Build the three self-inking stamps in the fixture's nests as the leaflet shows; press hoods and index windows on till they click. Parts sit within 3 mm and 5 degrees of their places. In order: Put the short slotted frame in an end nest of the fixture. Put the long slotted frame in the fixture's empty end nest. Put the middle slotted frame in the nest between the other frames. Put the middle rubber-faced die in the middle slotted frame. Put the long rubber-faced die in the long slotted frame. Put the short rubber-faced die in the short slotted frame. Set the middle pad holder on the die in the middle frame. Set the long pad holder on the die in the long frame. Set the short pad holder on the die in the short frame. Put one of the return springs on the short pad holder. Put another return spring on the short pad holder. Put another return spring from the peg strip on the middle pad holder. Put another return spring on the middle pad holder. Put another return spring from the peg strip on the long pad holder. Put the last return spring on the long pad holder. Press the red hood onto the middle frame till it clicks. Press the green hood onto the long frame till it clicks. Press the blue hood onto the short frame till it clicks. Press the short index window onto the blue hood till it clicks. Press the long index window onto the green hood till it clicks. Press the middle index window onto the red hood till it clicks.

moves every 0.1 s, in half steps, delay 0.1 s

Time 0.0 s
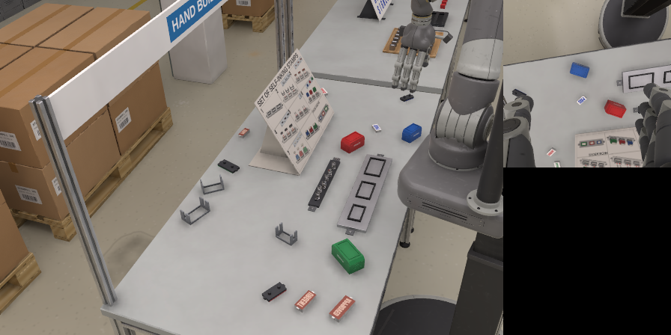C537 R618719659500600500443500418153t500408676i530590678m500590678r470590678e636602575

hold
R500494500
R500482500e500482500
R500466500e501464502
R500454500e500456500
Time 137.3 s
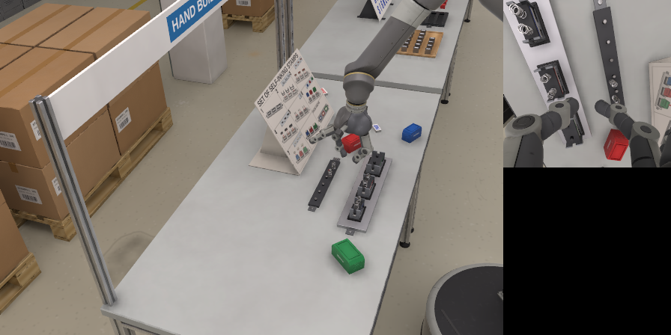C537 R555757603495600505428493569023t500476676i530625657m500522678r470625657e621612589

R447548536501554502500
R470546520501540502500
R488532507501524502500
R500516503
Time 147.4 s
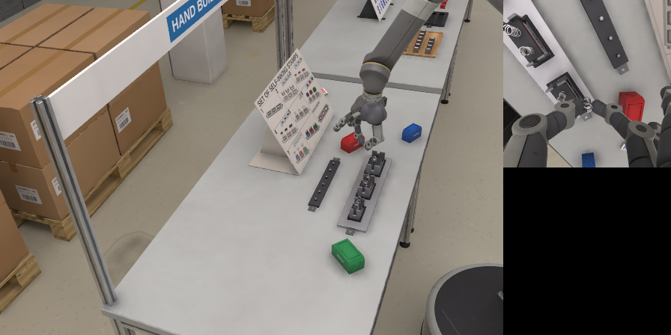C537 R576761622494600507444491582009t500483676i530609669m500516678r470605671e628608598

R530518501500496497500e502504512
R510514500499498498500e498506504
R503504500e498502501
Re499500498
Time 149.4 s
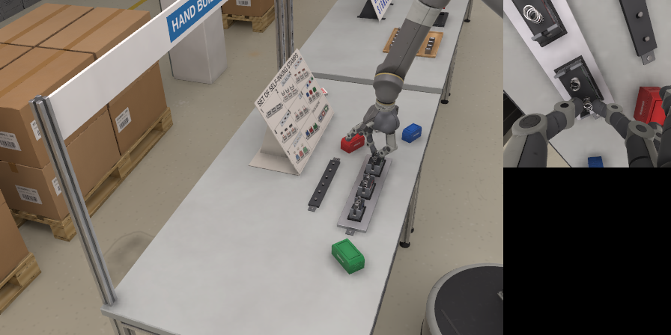C537 R584770623495600506440492580011t500482677i530609669m500517679r470605671e627612602

Rt500495500m500504500
Rt500495499i500505496m500504499r500509494
Rr500514490
Ri500513490r500514490
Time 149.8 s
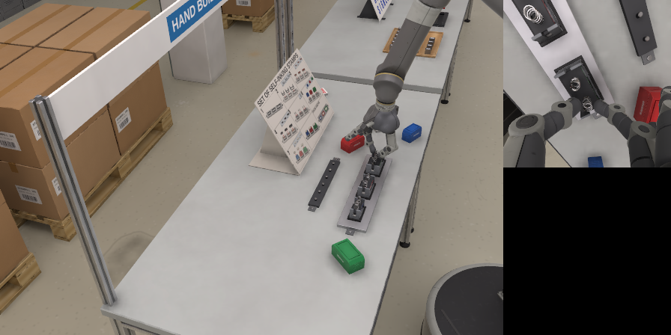C537 R584770623495600506440492580019t500478676i530610669m500520679r470607671e627612602

Rt500499500r500511491
R500498500i500512490r500507494
R500488500i500508493r500505496
R500472503t500495500i500505496m500505500
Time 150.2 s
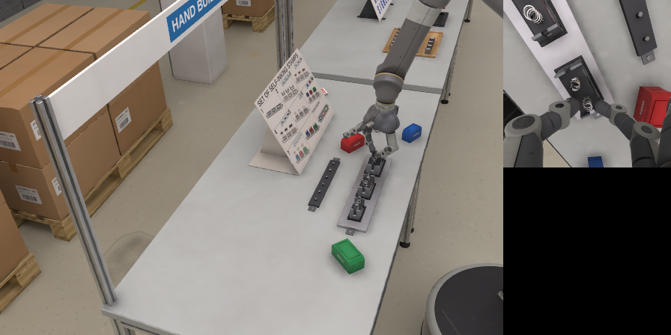C537 R584770623495600506440492580022t500476676i530620661m500522678r470622659e627612601

R493452514t500487500i500504496m500513500
R484438531499500498500t500483500i500502498m500516500
R470450558496500495500i500501499
R459472583493498495500e513520557
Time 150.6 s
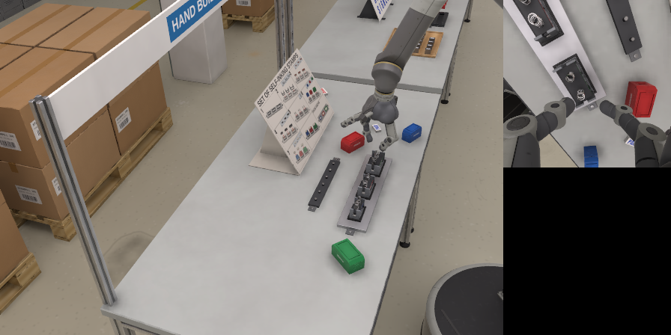C537 R583760626495600506440492580042t500467676i530624657m500532678r470625657e632606602

R454492595495498497500e502540566
R455506597496500498500
R461522582496500498500
R468536565497500497500
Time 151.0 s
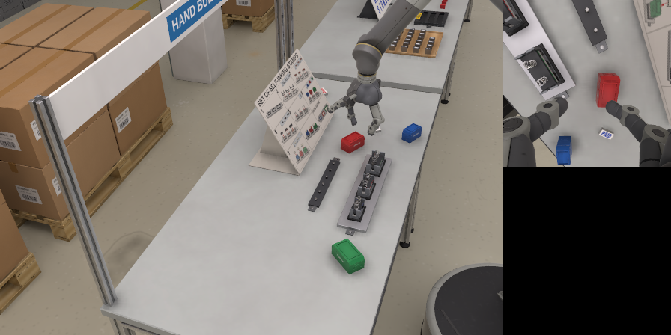C537 R573757645498600502439497579056t500459676i530625657m500538678r470625657e633614614

R479538538499500498500
R491530515
R500514503
hold
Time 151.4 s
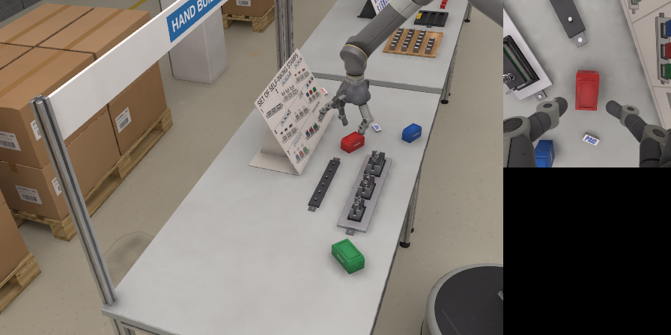C537 R568765655500600500439501579056t500459676i530625657m500538678r470625657e629625620

R500500500
hold
R500502500
R500516500
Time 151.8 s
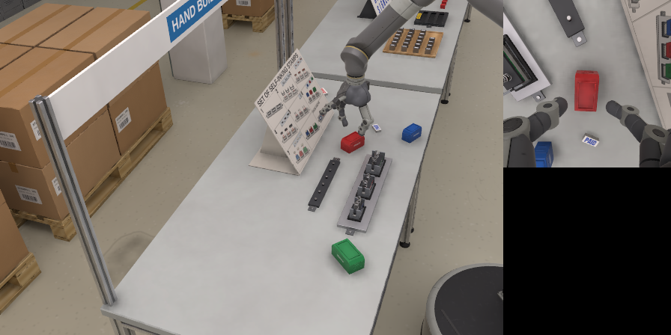C537 R568765655500600500439500579056t500459676i530625657m500538678r470625657e629625620

R500532500
R500540500
R500536500
R503530500
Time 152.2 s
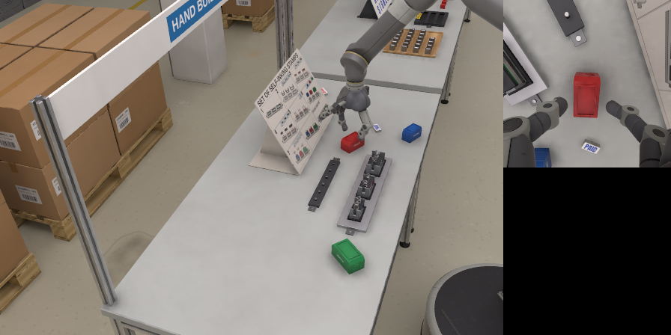C537 R568771655500600500439500579057t500459676i530625657m500538678r470625657e627629622

R501524502t500504500m500496500
R500518500t500512500m500488500
R500510500t500512500
R500502500t500512500m500489500
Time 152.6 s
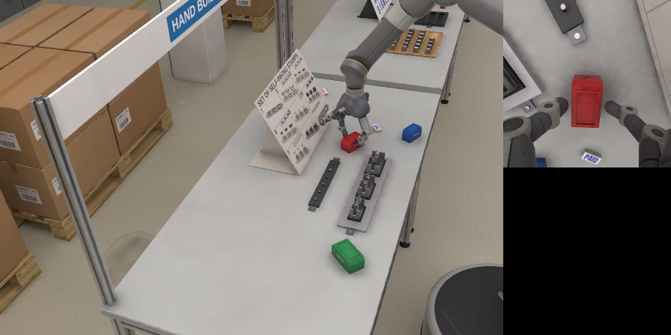C537 R569777655500600500439500579050t500462676i530625657m500535678r470625657e625633622

Rt500507498i500498502m500489497r500499501
Rt500517494i500494505m500473490r500496504
Rt500526489i500493506m500459480r500492507
Rt500527489i500493506m500459480r500491507
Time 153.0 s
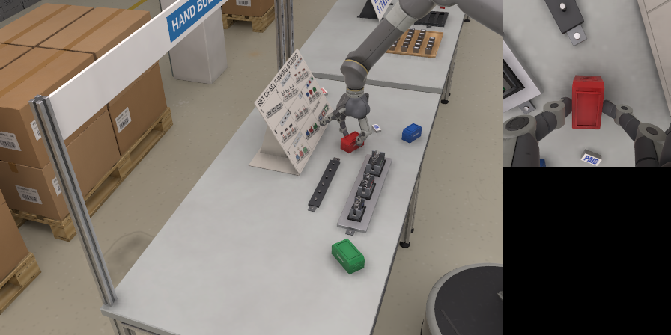C537 R569777655500600500439499579038t500468676i530623658m500529678r470624658e625633623

Rt500528489i500492506m500457480r500492506
Ri500492506r500492506
R500498500i500492506r500492505
R500494500i500492505r500492505
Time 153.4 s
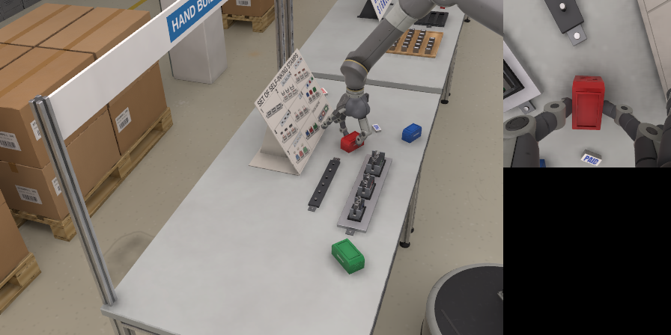C537 R569777655500600500439499579036t500470675i530614666m500529677r470613666e625633623

R500482500i500493505r500493504
R500466497500498500500i500496502r500492504
R501440486500492500500i500497502r500493504
R501420470499484498500i500501499r500493504
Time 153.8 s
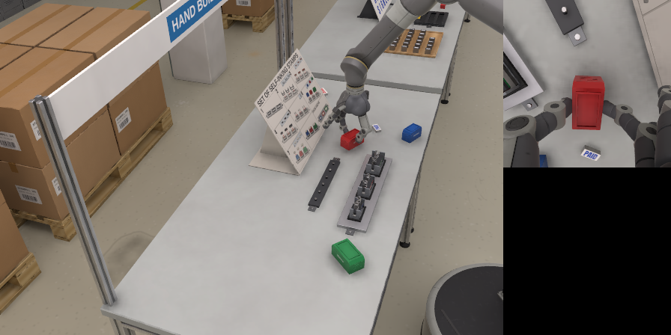C537 R568773655500600501439499579036t500470675i530607671m500529677r470604672e626630622

R500418440500480500500r500494503
R500432412500478500500e520434455
R500456393499478498500e510448453
R502476387500478497500e500460450
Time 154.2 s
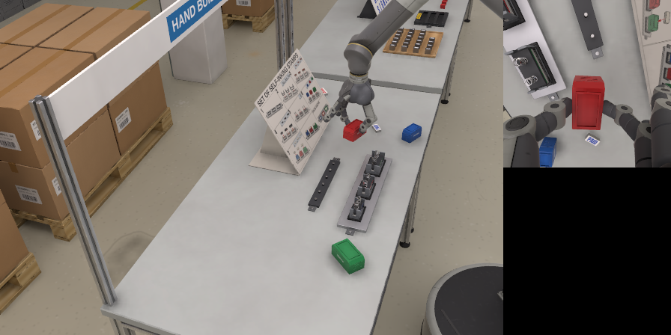C537 R569757642499600501428499569036t500470675i530603674m500529677r470596676e631615614

R500490381500478497500
R500498381499478498500
R501500382499478498500
R503502384499478498500
